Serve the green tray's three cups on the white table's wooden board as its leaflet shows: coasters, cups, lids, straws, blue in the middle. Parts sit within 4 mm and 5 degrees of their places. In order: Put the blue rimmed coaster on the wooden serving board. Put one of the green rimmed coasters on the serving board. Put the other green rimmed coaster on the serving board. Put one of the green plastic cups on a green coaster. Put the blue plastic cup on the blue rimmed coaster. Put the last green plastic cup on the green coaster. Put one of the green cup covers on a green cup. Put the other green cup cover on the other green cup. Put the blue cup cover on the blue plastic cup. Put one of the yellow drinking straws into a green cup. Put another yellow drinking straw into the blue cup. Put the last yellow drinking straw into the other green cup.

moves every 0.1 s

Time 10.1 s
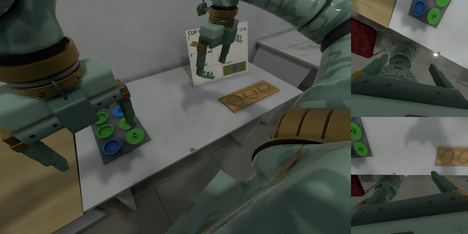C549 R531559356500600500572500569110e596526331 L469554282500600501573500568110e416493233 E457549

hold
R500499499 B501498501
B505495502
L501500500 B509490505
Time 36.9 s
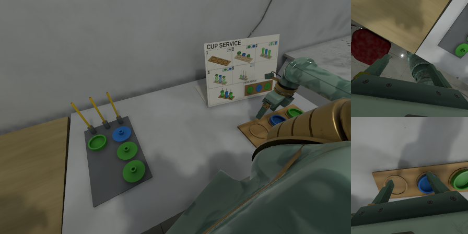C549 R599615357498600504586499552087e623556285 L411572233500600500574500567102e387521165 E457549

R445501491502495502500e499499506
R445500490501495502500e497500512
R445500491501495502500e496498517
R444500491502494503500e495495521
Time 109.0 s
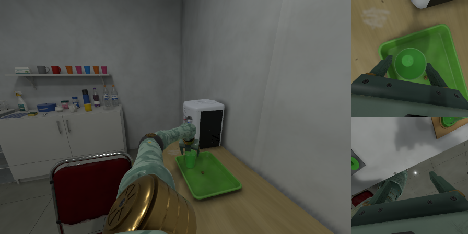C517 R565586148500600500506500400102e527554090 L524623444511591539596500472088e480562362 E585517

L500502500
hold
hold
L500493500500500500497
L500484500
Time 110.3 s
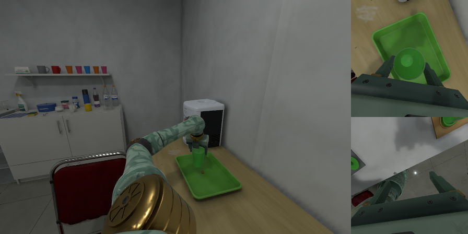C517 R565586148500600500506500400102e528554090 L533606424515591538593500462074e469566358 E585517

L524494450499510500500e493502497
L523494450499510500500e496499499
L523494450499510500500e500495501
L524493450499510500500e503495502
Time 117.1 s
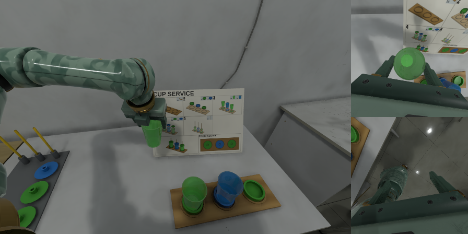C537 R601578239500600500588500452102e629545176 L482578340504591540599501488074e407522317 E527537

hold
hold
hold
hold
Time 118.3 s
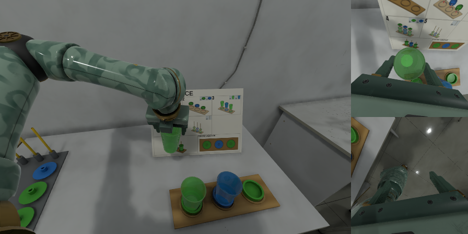C537 R601578239500600500588500452102e630545176 L498582336505592540599501486074e428518324 E527537

L550509496500504499500
L550508497500503499500
L550508497501503499500
L550509496501503499500
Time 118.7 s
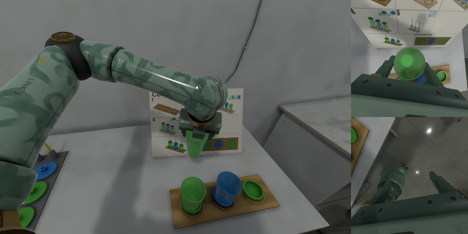C537 R601578239500600500588500452102e630545176 L520586335507592539598500482074e450519327 E527537

L550509494500503499500
L550509492500504499500
L549508489500504499500
L547508485500503499500
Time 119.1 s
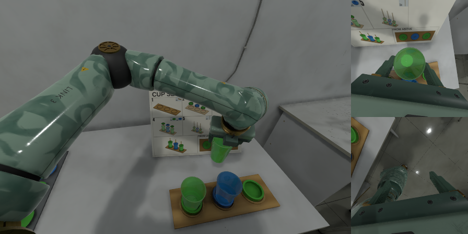C537 R601578239500600500588500452102e630545176 L542590333509592539597501477074e471523324 E527537

L545509480501503499500
L542510475501503499500
L536510467500503499500
L528509462500503499500
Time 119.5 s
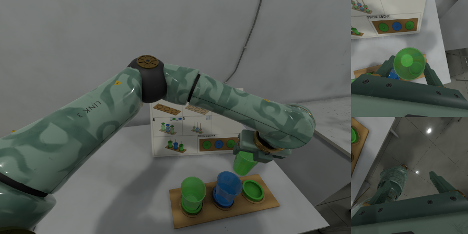C537 R601578239500600500588500452102e630545176 L563595321511592539596500473074e489528316 E527537

L519508460500503499500
L511506463
L505504472500501500500
L501503483
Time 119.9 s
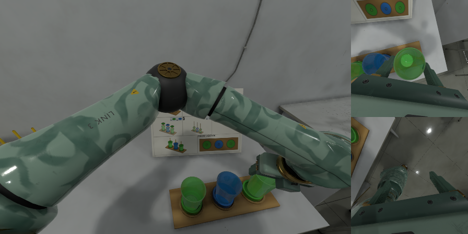C537 R601578239500600500588500452102e630545176 L570598306512591539595500470074e498528310 E527537

L500505492
L499506498
L499504500
L500501500
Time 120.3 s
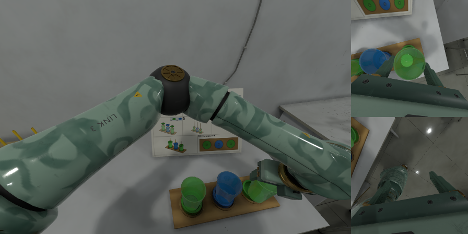C537 R601578239500600500588500452102e630545176 L569601304512592538595500470074e499529309 E527537

hold
hold
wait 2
L502501506
L505502513
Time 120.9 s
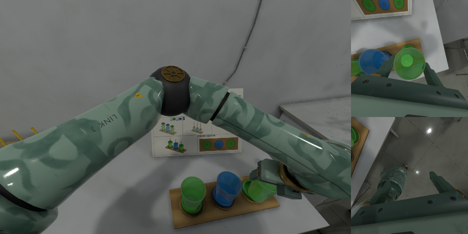C537 R601578239500600500588500452102e630545176 L570601305512592538595500470074e499530309 E527537

L506503516
L506504514
L504506508
L501509503
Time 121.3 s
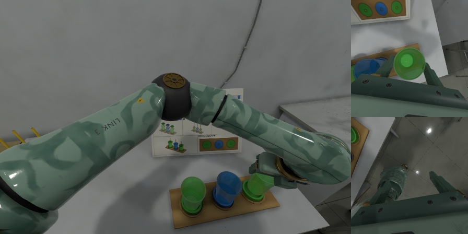C537 R601578239500600500588500452102e630545176 L573603311512592538595500470074e500533310 E527537

L500510501
L500510500
L500510499
L499510499
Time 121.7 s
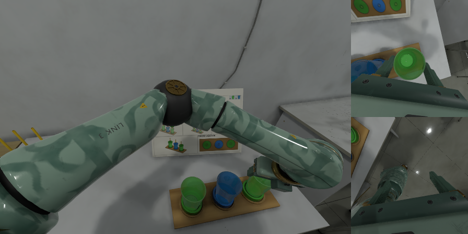C537 R601578239500600500588500452102e630545176 L573608311512592538595500470074e500536309 E527537

L499509500
L500507500
L500504500
hold
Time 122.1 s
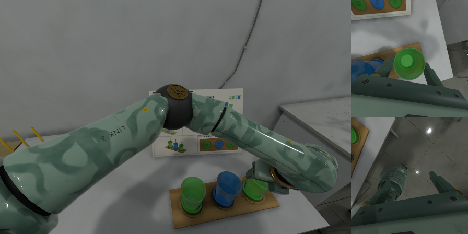C537 R601578239500600500588500452102e630545176 L573611311512591539595500470074e500538309 E527537

hold
L500501499500500500500
hold
L500501500500500500517
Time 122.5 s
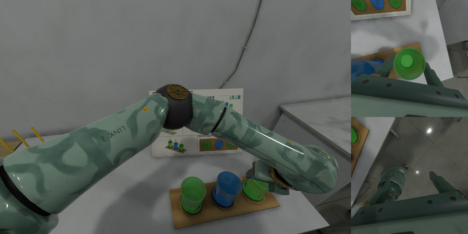C537 R601578239500600500588500452102e630545176 L573611311512591539595500470076e501538309 E527537

hold
hold
hold
L499498499
L499492500
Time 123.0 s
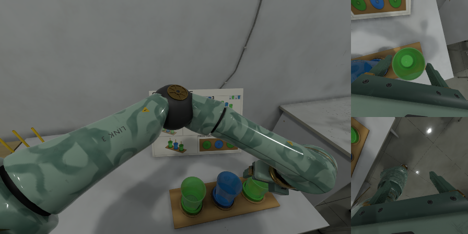C537 R601578239500600500588500452102e630545176 L573611311512591539595500470091e500538309 E527537

L500484500
L500477499
L497473500
L484475504
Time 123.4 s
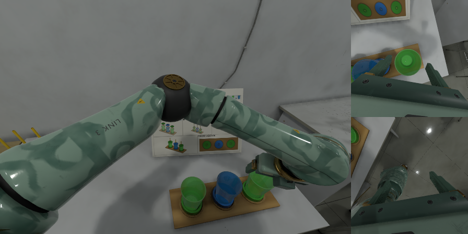C537 R601578239500600500588500452102e630545176 L572602311512591539595500470091e499533310 E527537

L469481508499500500460
L457489511498500500460
L451496513497500501463
L449501514497500502500
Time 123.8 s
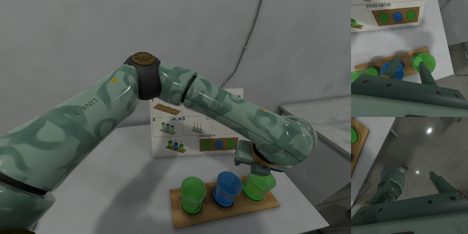C537 R601578239500600500588500452102e630545176 L555597315513592537595499469049e483526320 E527537

L449503514497499502500
L448504514496499502500
L448505513496499502500e450505515
L448506513497500502500
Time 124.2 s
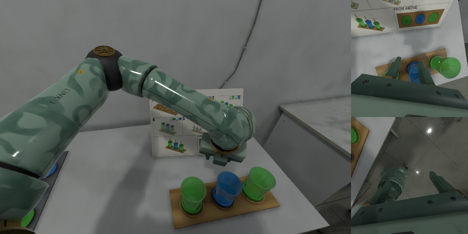C537 R601578239500600500588500452102e630545176 L535598320511594533595499470045e462526327 E527537

L448507512497500502500
L448507511496499502500
L448508510496499502500
L447509509497500502500
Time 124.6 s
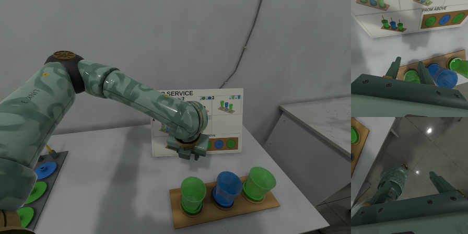C537 R601578239500600500588500452102e630545176 L510601326510596527595499470045e438528329 E527537

L447510508497500502500
L447510506496499502500
L448510505496499502500
L447510503497500502500
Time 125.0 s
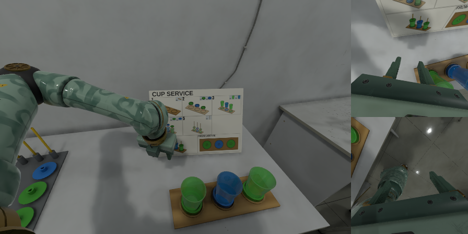C537 R601578239500600500588500452102e630545176 L490604328508597523595499470045e413534322 E527537

L447511501497500502500
L447511499496500501500
L447511497496500501500
L448510495497499502500
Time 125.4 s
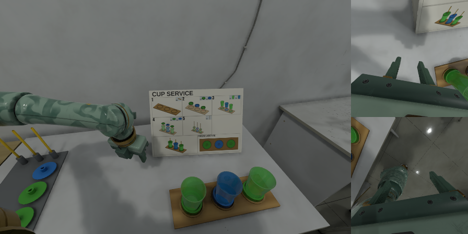C537 R601578239500600500588500452102e630545176 L464609328507598517595499470045e391540306 E527537

L448510493497499502500
L448510490497500502500
L449510488497500502500
L450509486496500501500
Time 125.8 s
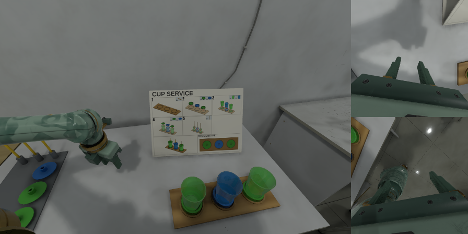C537 R601578239500600500588500452102e630545176 L444613325505599514596499470045e376545285 E527537

L450509483496500501500e481510446
L451508481497499502500e485510444
L452507479497499502500e491506447
L453506477497500501500e496504448
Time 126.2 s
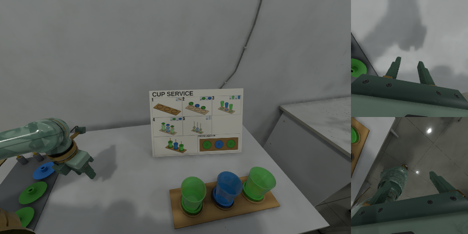C537 R601578239500600500588500452102e630545176 L420617316503600508596499471045e370549260 E527537

L453506475496500501500e499503449
L455505473496500502500e502502452
L455503472497500502500e506501455
L456502470497499501500e508497456
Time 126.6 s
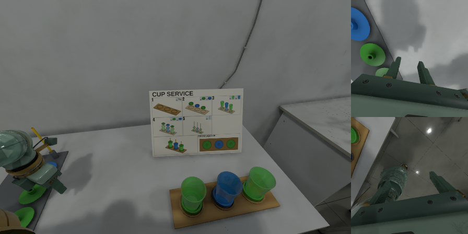C537 R601578239500600500588500452102e630545176 L399619304502600503596499471045e371550238 E527537

L458501469497499501500e509491462
L462500471e508478470
L467499474e507469478
L476498482e504471488
